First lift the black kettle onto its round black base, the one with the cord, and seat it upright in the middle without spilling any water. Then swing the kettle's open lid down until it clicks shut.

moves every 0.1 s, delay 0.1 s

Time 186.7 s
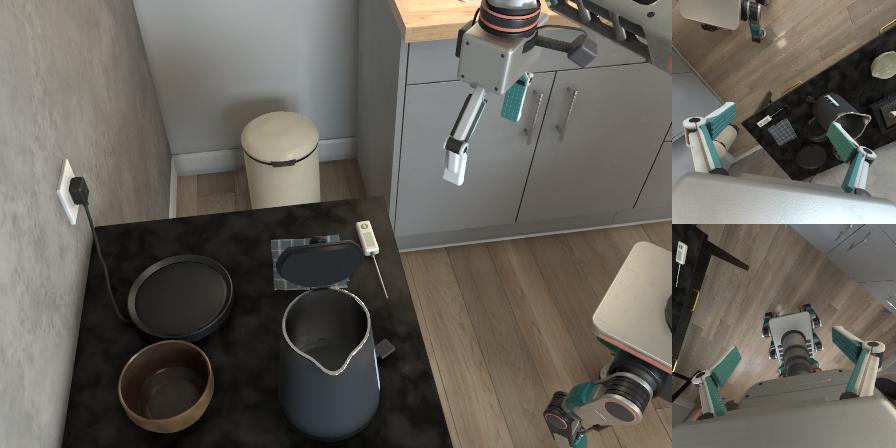C547 R627625492500600500560500580144e678570559 L545637418500600500440500420144e591571347

hold
L498501501500501500500
L494503502499502499490
L487506503497505498500
L479510505495507497489
L470515507493511496500
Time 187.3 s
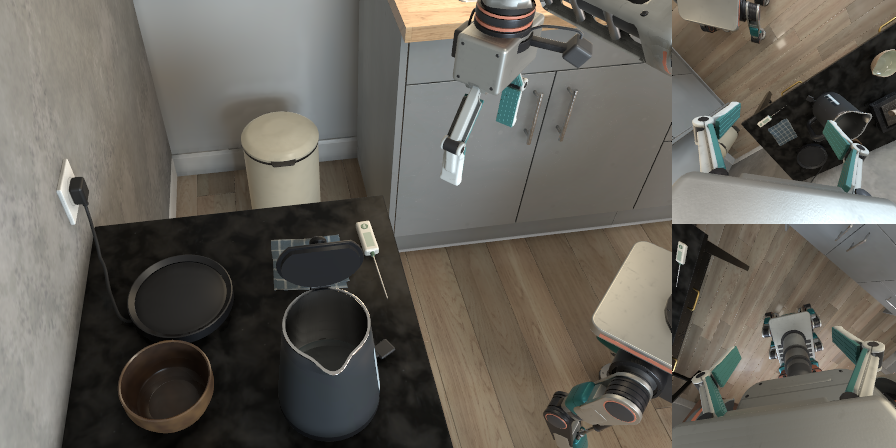C547 R627625492500600500560500580144e678570559 L543638418501600498438499422130e588571350

L460520509491515495485e463510538
L451526509489518494500e455518546
L444531509488521493484e449528551
L440534507487522492500e449534556
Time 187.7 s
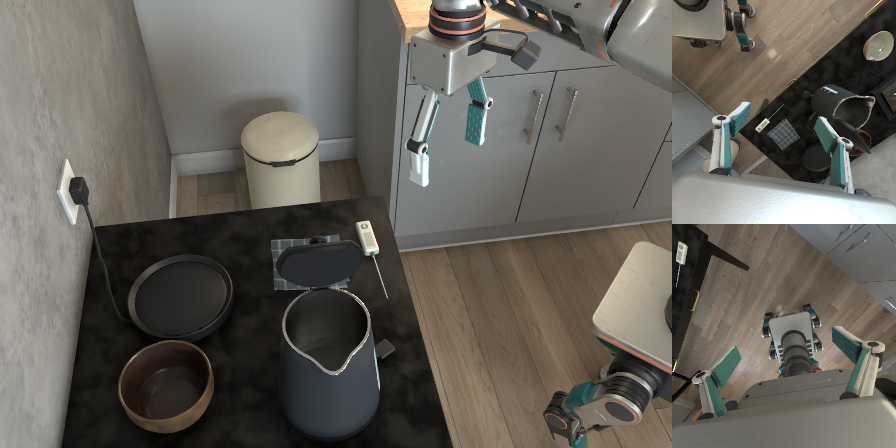C547 R627625492500600500560500580144e678570559 L530644421506599488426496433104e575574364

L439537506487523492485e451542555
L439539503486523492500e457545557
L439541500486524493487e463545559
L442541498487523493500
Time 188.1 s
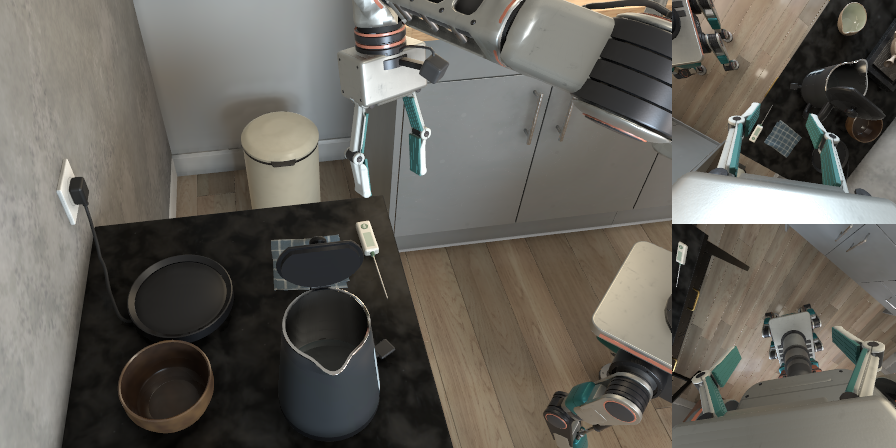C547 R627625492500600500560500580144e678570559 L511655423511595471411496454076e561587383

L446539497488522494493
L453535496489519495500
L460529495490516496500
L469523496493512497500e490538531
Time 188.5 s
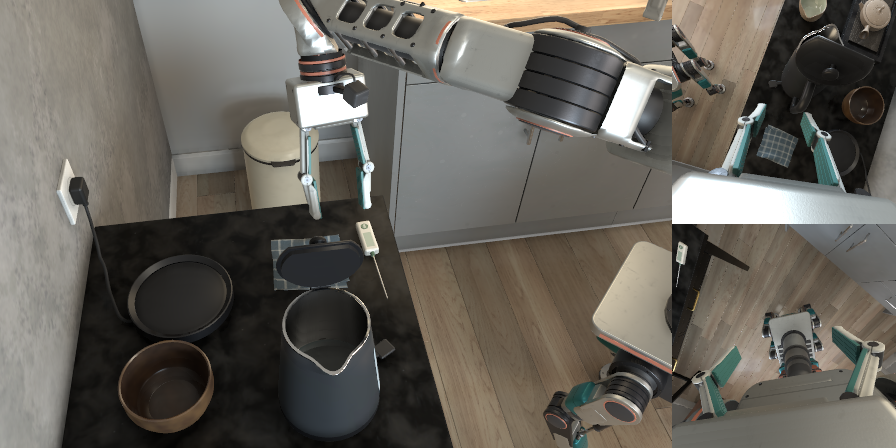C547 R627625492500600500560500580144e678570559 L495667422510590457403499475062e554601400

L478516496495509499500e492530518
L486510497497506500500e494522508
L493505498498503501497
L497502499
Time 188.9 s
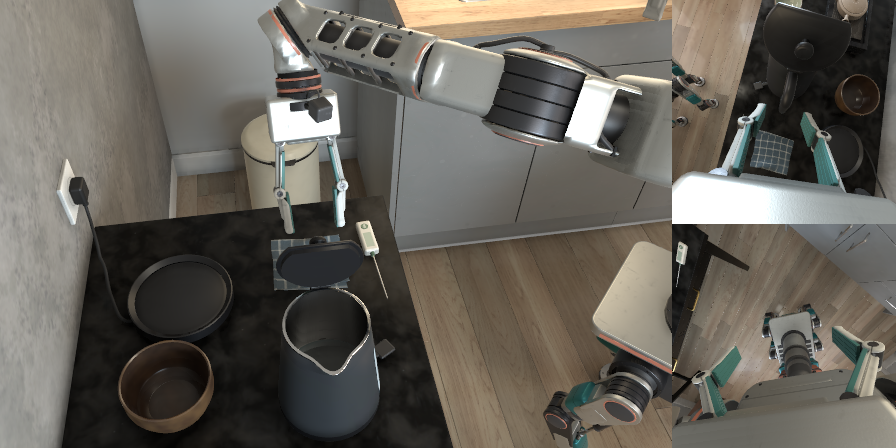C547 R627625492500600500560500580144e678570559 L488672421508587451401500484062e552609405

hold
hold
hold
hold
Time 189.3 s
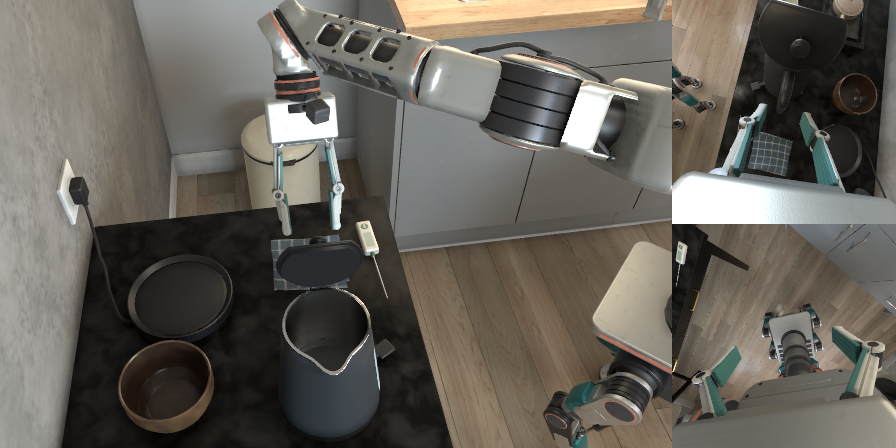C547 R627625492500600500560500580144e678570559 L488672420507587451401500485059e552609405

hold
hold
hold
L500504497
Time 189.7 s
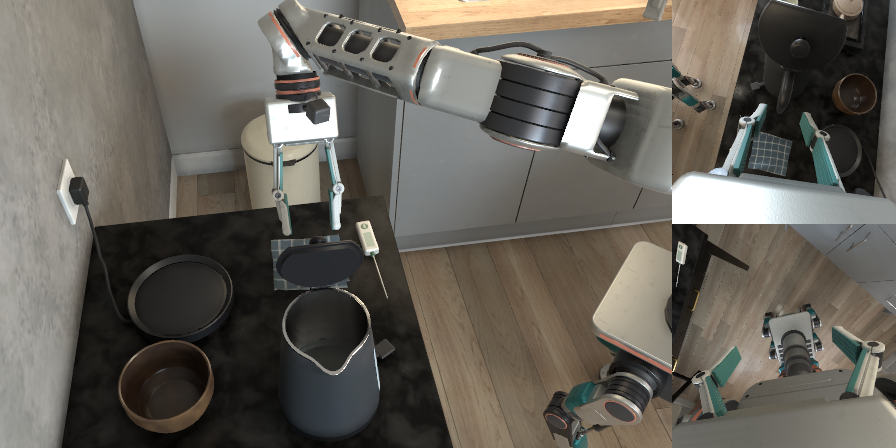C547 R627625492500600500560500580144e678570559 L488672421507587451401499485059e552609405

L501509494500500499495
L502518488
L503527482500500499490
L503534476500500500500e498504475
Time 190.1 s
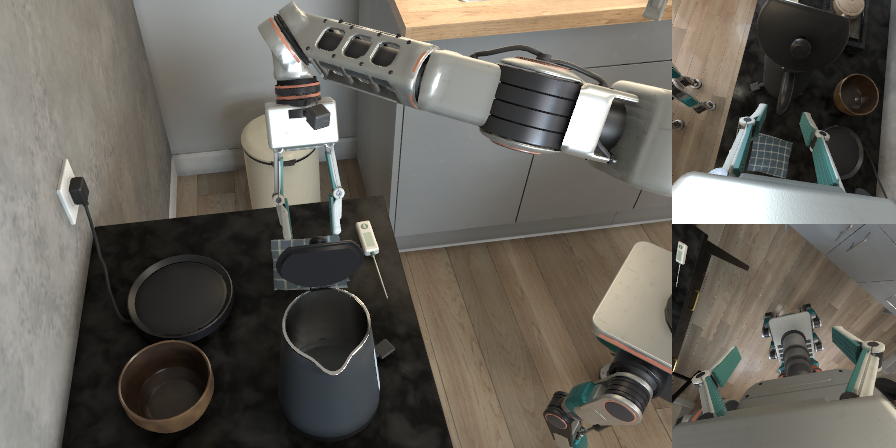C547 R627625492500600500560500580144e678570559 L488676418508587451401500485049e551611402

L504537473500500500495e498504474
L504538473e499504476
L505537473501500500497e498504478
L504534475
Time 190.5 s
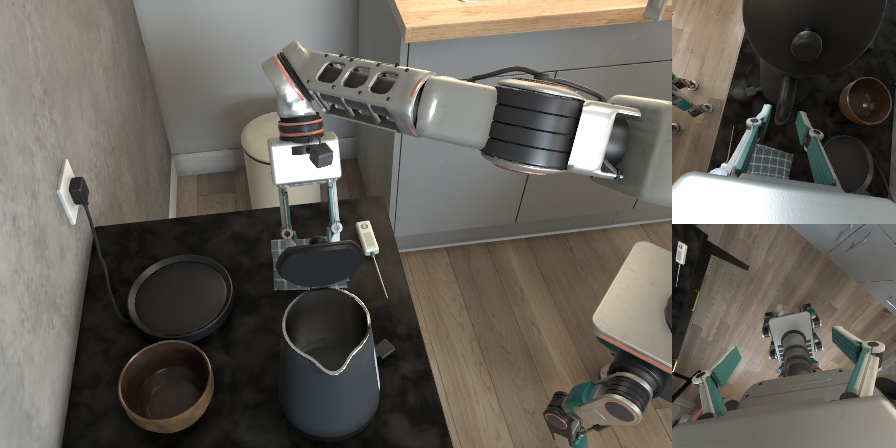C547 R627625492500600500560500580144e678570559 L489687410508586450401500485041e551612394

L504529477
L503522482
L502517485500500500497
L502511489
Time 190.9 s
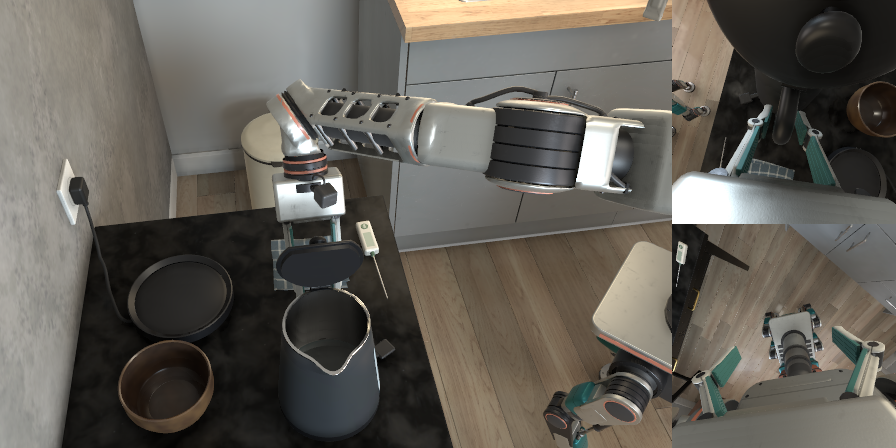C547 R627625492500600500560500580144e678570559 L490696403508587451401500485038e551614389

L501508492
hold
hold
hold
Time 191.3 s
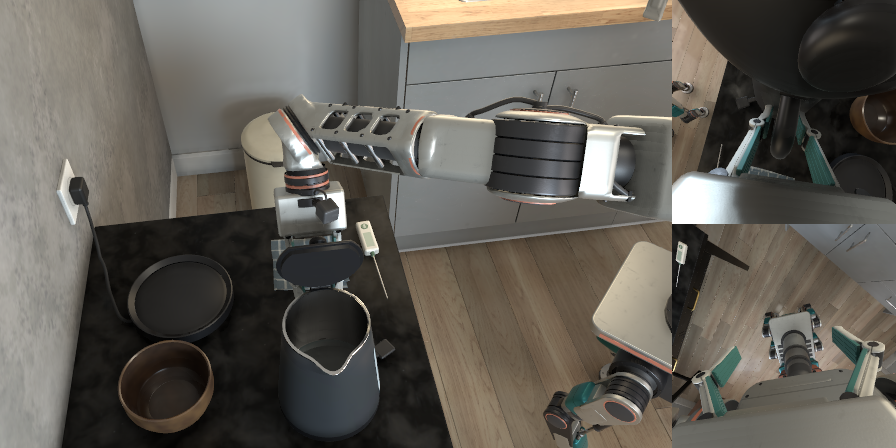C547 R627625492500600500560500580144e678570559 L491699401508587451401500485037e551615387

L500500500500500500494
hold
hold
hold
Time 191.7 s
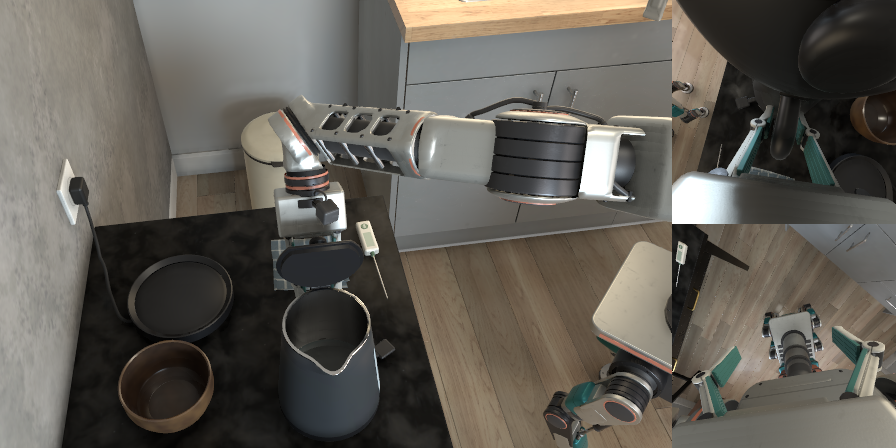C547 R627625492500600500560500580144e678570559 L491699401508587451401500485032e551615387

L500500499500500500468
hold
hold
hold
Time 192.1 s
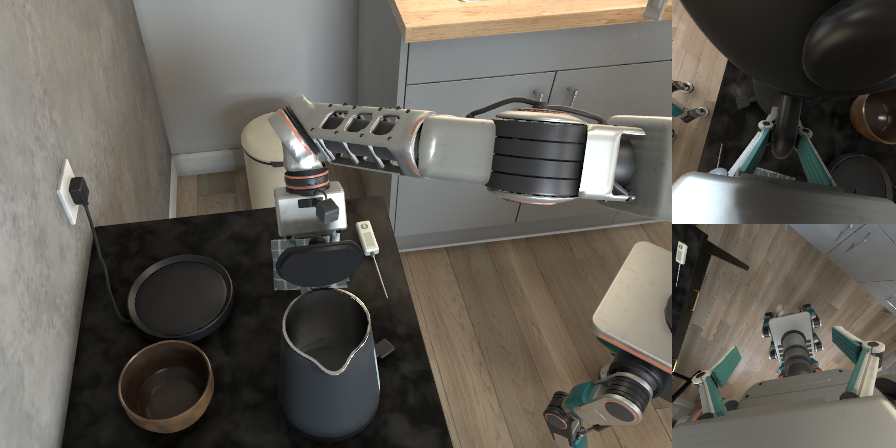C547 R627625493500600500560500580144e678570559 L491699401508587451401500485016e551614387

hold
L500497499
L500493499
L500485500
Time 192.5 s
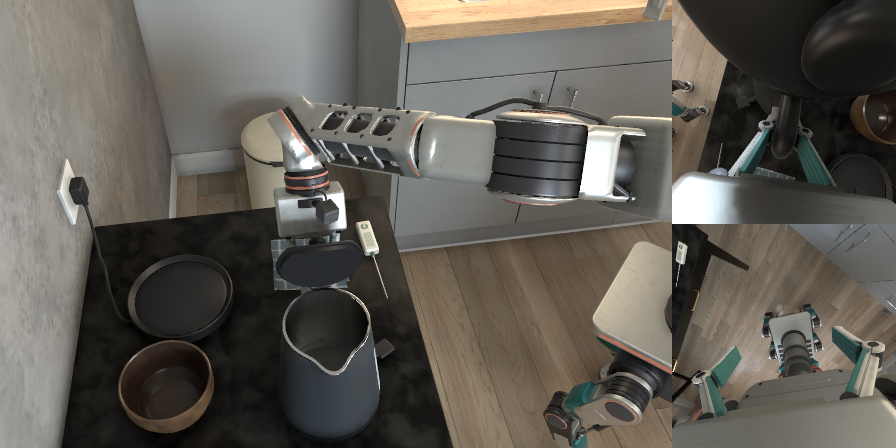C547 R627625492500600500560500580144e678570559 L491699401508587451401500485015e551614387

L500476500
L500468502
L500466503
L500467504
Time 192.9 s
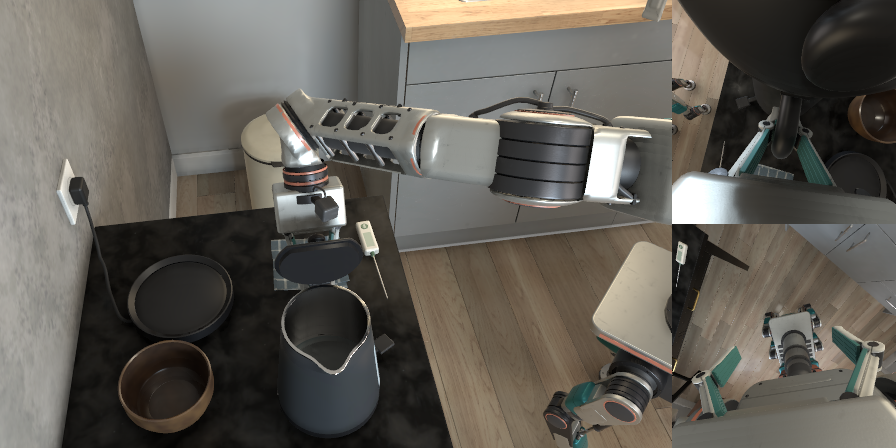C547 R627624492500600500560500580144e678570559 L491693401508588454401501484015e552611385

L500475503
L500482501
hold
L501493501
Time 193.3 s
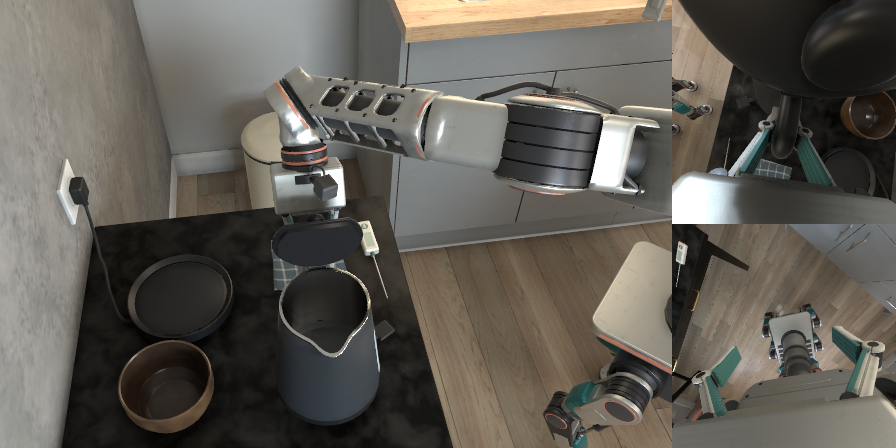C547 R627625492500600500560500580144e678570559 L490687402508588453401500485015e552608385

L501495501496500500500
L501496501495500500500
hold
L501496501495500499500
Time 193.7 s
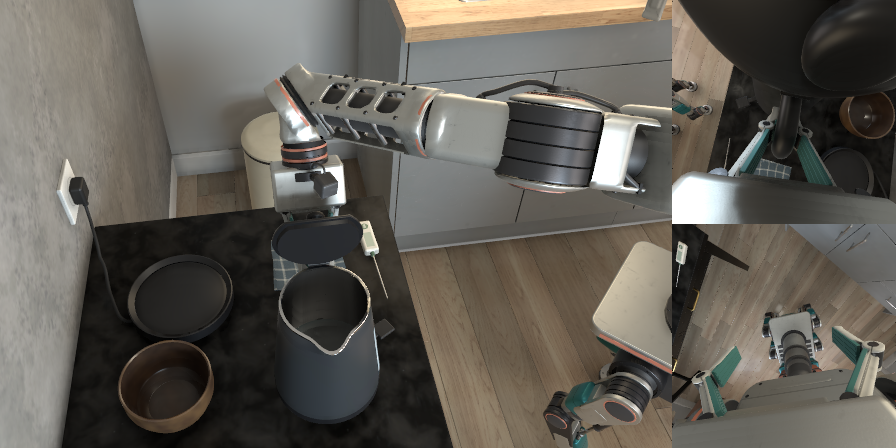C547 R627625492500600500560500580144e678570559 L490686402507588452401500485015e552608386

hold
hold
L501495501496501500500
hold
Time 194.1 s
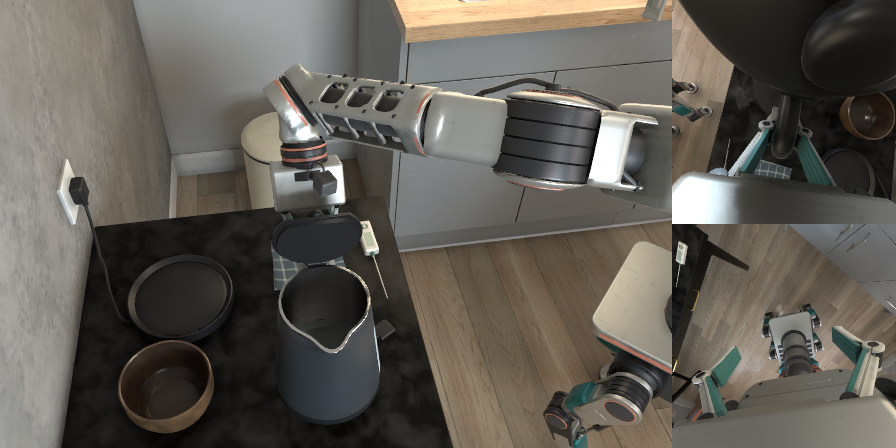C547 R627625492500600500560500580144e678570559 L490686402508587452401501485015e552608387

L501495500496500500500
hold
L501496501
L500496503496501500500
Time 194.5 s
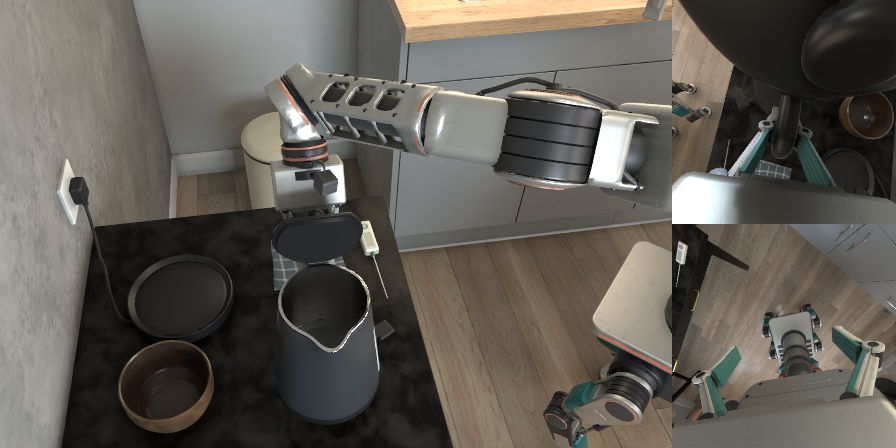C547 R627625492500600500560500580144e678570559 L490686402508587451401500485015e552608387

L500495505496503499500
L498493510496507499500
L497492514497510499500
L495491519497514500500
